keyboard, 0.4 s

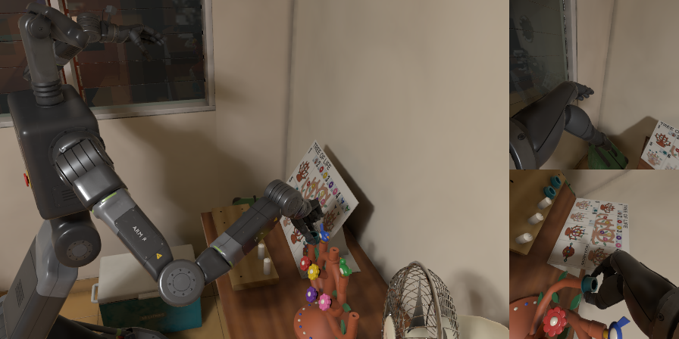R 164 759 990, 48 88 -7, 12 1 99, 20, tips 15 21 125, 15 67 126, 7 45 63, -10 43 56, -22 42 51. L -329 395 1536, 75 66 0, -28 31 -91, 96, tips 15 12 123, 21 -106 124, 4 -106 125, -13 -107 122, -28 -104 102. Base. Camera 971, 0 49 87, 100 -1 0

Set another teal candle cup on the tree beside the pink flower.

R> r13 z12 thumb 0 -7 0 index 0 10 0 middle -1 -1 7 ring 0 -1 5 little -1 -1 4
